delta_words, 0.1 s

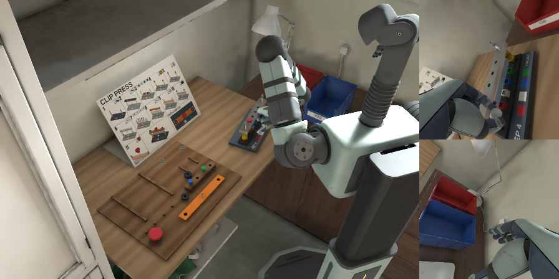R 672 774 1260, 0 100 0, -30 0 95, 81, tips 13 -10 103, 18 89 104, 3 90 105, -11 90 102. L 213 971 1111, -9 99 4, 47 8 -88, 6, tips 13 -26 104, 13 -52 105, 6 -38 52, -8 -36 47. Base. Camera 1091, 0 69 73, 100 0 0

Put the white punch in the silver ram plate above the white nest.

R right 0 tipaway 0 L left 1 up 17 away 1 tipaway 3 cw 4 tipright 7 close 6t501488496i502512496m500501501r500500500 B500500500
